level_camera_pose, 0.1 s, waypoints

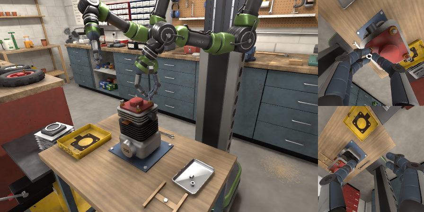R -282 164 834, 0 100 0, -28 0 96, 70, tips 0 -45 145, 12 43 147, -12 43 146. L -54 277 687, 0 100 -1, -98 0 -19, 1, tips 0 9 145, 12 -10 146, -12 -8 146. Base. Camera 549, -2 44 90, 100 4 0
R430541458500600500472500596070t500500500i500500500m500500500 L487569422500600499402500481001t500500500i500500500m500500500 B500500500

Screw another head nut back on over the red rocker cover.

R430541458500600500471500596071 L486571421500600498402500482000t500493497i500506497m500505498
